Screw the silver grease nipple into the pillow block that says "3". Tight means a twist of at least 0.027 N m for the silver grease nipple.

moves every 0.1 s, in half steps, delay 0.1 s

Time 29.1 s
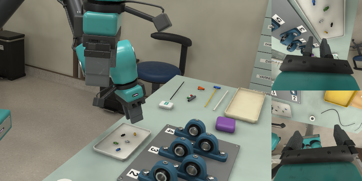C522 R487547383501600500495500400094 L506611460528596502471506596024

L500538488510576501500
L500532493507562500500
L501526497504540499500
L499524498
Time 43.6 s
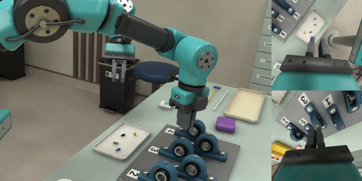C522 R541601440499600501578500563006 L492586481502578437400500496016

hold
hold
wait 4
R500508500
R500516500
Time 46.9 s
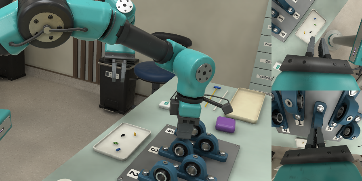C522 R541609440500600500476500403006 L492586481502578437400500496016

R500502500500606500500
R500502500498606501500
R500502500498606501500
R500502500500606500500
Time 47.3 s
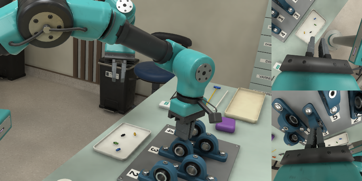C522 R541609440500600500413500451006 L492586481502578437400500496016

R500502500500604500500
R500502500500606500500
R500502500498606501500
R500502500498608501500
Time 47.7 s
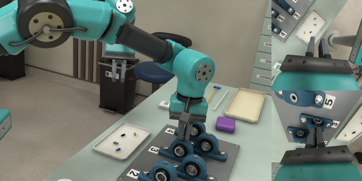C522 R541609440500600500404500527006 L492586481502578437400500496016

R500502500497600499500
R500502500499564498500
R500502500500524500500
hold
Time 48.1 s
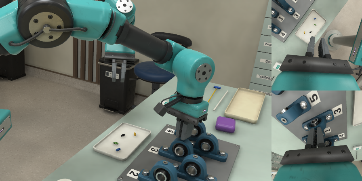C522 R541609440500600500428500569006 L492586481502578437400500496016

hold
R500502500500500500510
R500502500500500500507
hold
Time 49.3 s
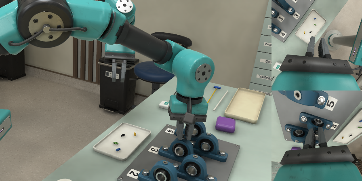C522 R541609440501600500403500477013 L492586481502578437400500496016

R500500500501396502500
R500500500500394500500
R500500500502396499500
R500500500502394499500
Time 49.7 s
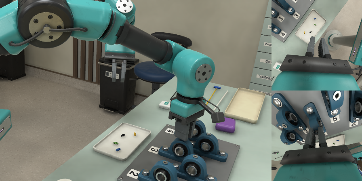C522 R541609440500600500449500414013 L492586481502578437400500496016

R500500500500396500500
R500500500500394500500
R500500500501396502500
R499500498500398500500
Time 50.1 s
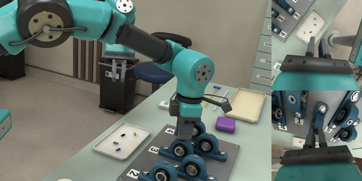C522 R541609440500600500525500403013 L492586481502578437400500496016

R500500500500396500500
R500500500500394500500
R500502500500394500500
R500500500502394499500
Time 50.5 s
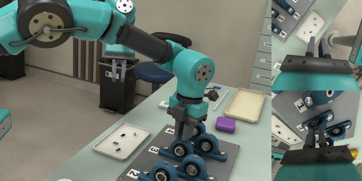C522 R541609440500600500586500450013 L492586481502578437400500496016

R500500500501396502500
R500500500500396500500
R500500500502394499500
R500498500502396499500
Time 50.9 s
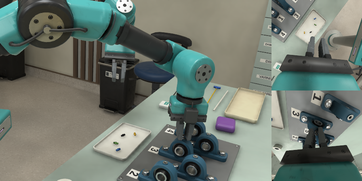C522 R541609440500600500597500526013 L492586481502578437400500496016

R500500500500394500500
R500500500500396500500
R500500500500396500500
R500500500500402500500
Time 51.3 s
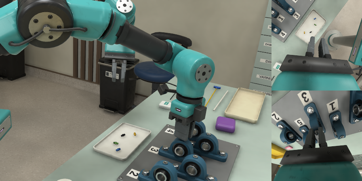C522 R541609440500600500549500587013 L492586481502578437400500496016

R500500500500440500500
R502500499500478500500
hold
hold
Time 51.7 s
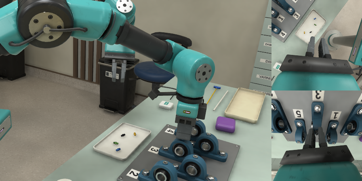C522 R541609440500600500523500597013 L492586481502578437400500496016

R500500500500502500487
hold
hold
hold
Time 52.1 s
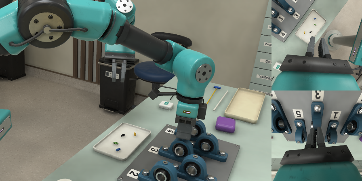C522 R541609440500600500524500597006 L492586481502578437400500496016

R500500500500506500500
R500500500500544500500
R500500500500584500500
R500500500500600500500
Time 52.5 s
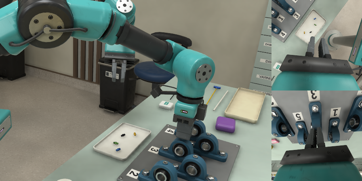C522 R541609440500600500554500584006 L492586481502578437400500496016

R500500500500604500500
R500500500500604500500
R500500500498602501500
R500500500498604501500
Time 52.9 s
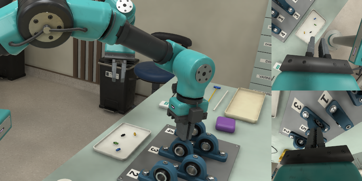C522 R541609440500600500598500522006 L492586481502578437400500496016

R500500500500606500500
R500500500500606500500
R500500500498606501500
R500500500498606501500
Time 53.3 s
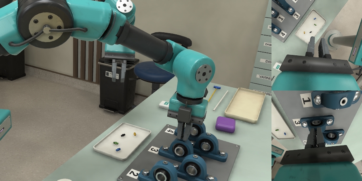C522 R541609440500600500583500445006 L492586481502578437400500496016

R500500500499604498500
R500500500499606498500
R500500500498604501500
R500500500498606501500
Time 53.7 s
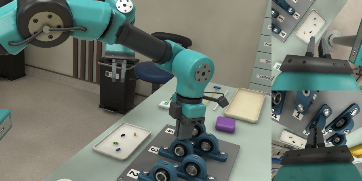C522 R541609440500600500519500402006 L492586481502578437400500496016

R500500500500604500500
R500500500500606500500
R500500500500604500500
R500500500500604500500
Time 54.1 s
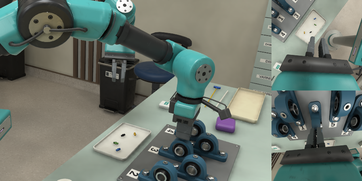C522 R541609440500600500444500417006 L492586481502578437400500496016

R500500500498604501500
R500500500498606501500
R500502500499606498500
R500502500499604498500
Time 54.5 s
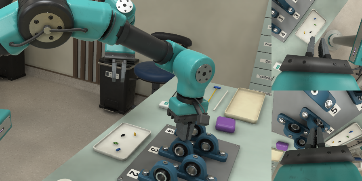C522 R541609440500600500402500483006 L492586481502578437400500496016

R500502500498604501500
R500502500498604501500
R500502500500604500500
R500502500500578500500
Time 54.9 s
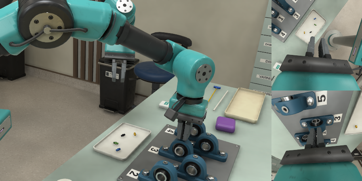C522 R541609440500600500418500557006 L492586481502578437400500496016

R500502500500536500500
hold
hold
R500500500500498500510
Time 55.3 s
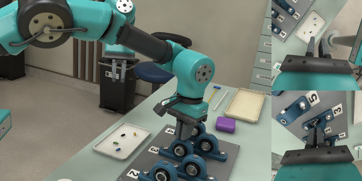C522 R541609440500600500428500570006 L492586481502578437400500496016

R500500500500498500507
R500500500500500500500
hold
R500500500500490500500
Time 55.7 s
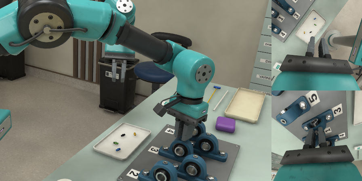C522 R541609440500600500428500569013 L492586481502578437400500496016

R500500500500452500500
R500500500500414500500
R500500500500396500500
R500500500500396500500
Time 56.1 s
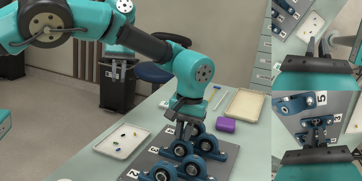C522 R541609440500600500403500523013 L492586481502578437400500496016

R500500500500394500500
R500500500501396502500
R500500500503394501500
R500500500502396499500
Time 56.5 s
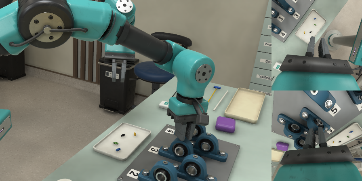C522 R541609440500600500416500446013 L492586481502578437400500496016

R499500498500396500500
R500500500500394500500
R500500500500394500500
R500500500500396500500
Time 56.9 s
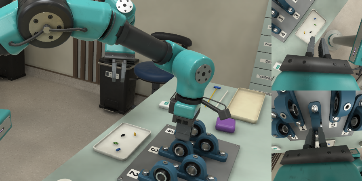C522 R541609440501600500478500402013 L492586481502578437400500496016

R500500500501392502500
R500500500501394502500
R500500500502398499500
R500500500502394499500
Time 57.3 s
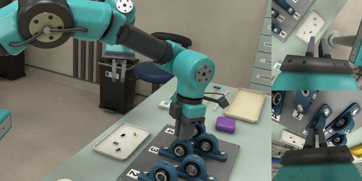C522 R541609440500600500555500417013 L492586481502578437400500496016

R500500500500396500500
R500500500500396500500
R500500500500396500500
R500500500500394500500
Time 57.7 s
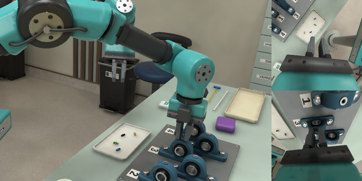C522 R541609440500600500598500481013 L492586481502578437400500496016

R500500500500396500500
R500500500500396500500
R500500500501394502500
R500500500503394501500
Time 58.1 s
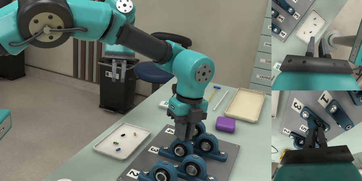C522 R541609440500600500583501556013 L492586481502578437400500496016

R502500499502394499500
R500500500500398500500
R500500500500426500500
R500500500500468500500
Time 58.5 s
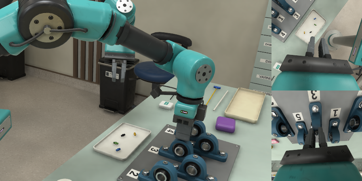C522 R541609440500600500527500596013 L492586481502578437400500496016

hold
hold
R500500500500500500487
hold
hold
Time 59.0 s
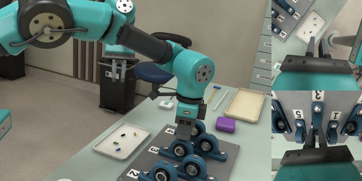C522 R541609440500600500524501597008 L492586481502578437400500496016

hold
R500500500500502500500
R500500500500532500500
R500500500500574500500
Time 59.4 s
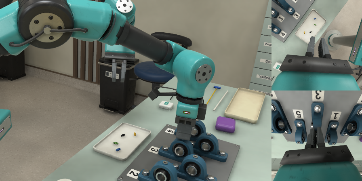C522 R541609440500600500527501596006 L492586481502578437400500496016

R500500500500598500500
R500500500500604500500
R500500500500606500500
R500500500497606499500
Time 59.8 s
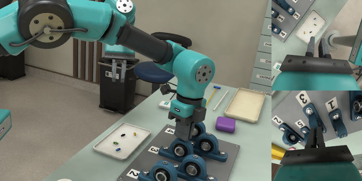C522 R541609440500600500584500554006 L492586481502578437400500496016

R500500500498604501500
R500500500500604500500
R500500500500604500500
R500500500498604501500
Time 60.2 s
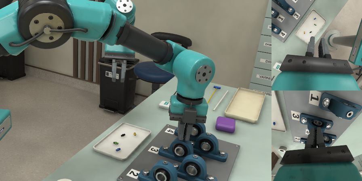C522 R541609440500600500598500478006 L492586481502578437400500496016

R500500500498604501500
R500500500500604500500
R500500500500604500500
R500500500498604501500
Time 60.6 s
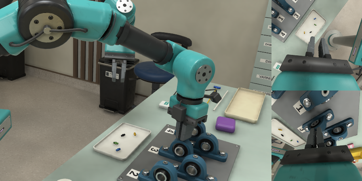C522 R541609440500600501553500415006 L492586480502578437400500496016

R500500500498606501500
R500500500500604500500
R500500500500604500500
R500500500498606501500
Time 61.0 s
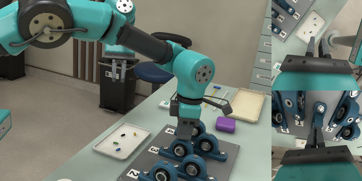C522 R541609440500600501477501403006 L492586481502578437400500496016

R500500500498606501500
R500500500499606498500
R500500500499606498500
R500500500498604501500
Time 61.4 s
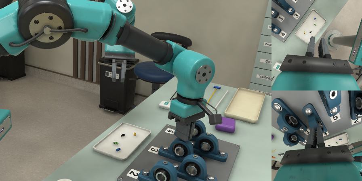C522 R541609440501600500414500449006 L492586481502578437400500496016

R500500500500604500500
R500500500500604500500
R500500500500604500500
R500500500498606501500
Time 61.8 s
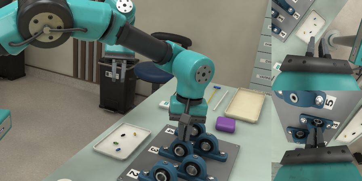C522 R541609440500600500403500525006 L492586481502578437400500496016

R500500500498588501500
R500500500500548500500
R500500500499514498500
hold
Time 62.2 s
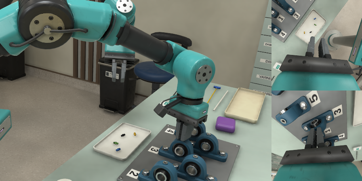C522 R541609440500600500428500569006 L492586481502578437400500496016

hold
R500500500500498500510
R500500500500498500507
hold
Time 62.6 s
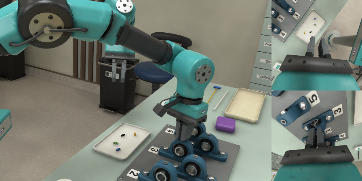C522 R541609440500600499428501569011 L492586481502578437400500496016

hold
R500500500500484500500
R500500500501444502500
R500500500501410502500
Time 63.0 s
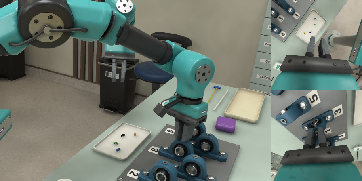C522 R541609440500600500421500561013 L492586481502578437400500496016

R500500500502398499500
R500500500502394499500
R500500500500396500500
R500502500500396500500
